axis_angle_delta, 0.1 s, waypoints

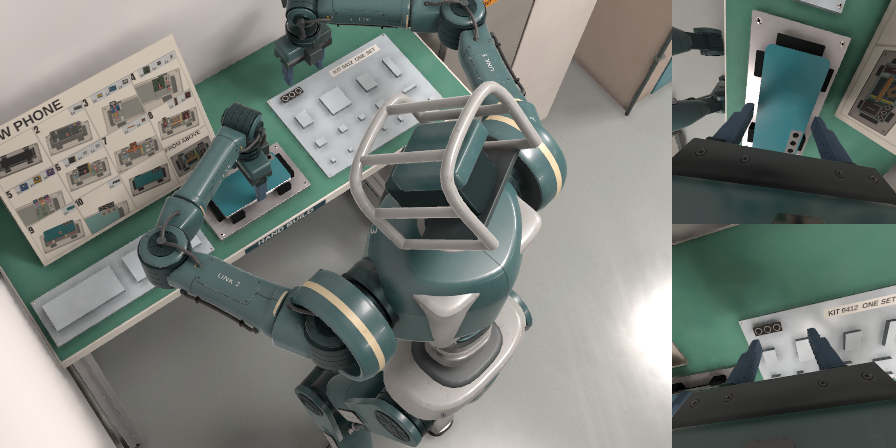R 559 -208 75, 0 -1 -100, -16 -99 1, 64. L 462 42 49, 0 0 -100, 99 -16 0, 80. Base. Camera -268 618 1725, 29 -34 -90, -71 -70 4

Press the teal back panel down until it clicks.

right rotation: 0.72 -0.42 -0.56 0.3
left position: 0.0 0.0 -0.3; rotation: 0.76 -0.55 -0.35 0.3; gripper: 4.8
base: 0.0 0.0 0.0
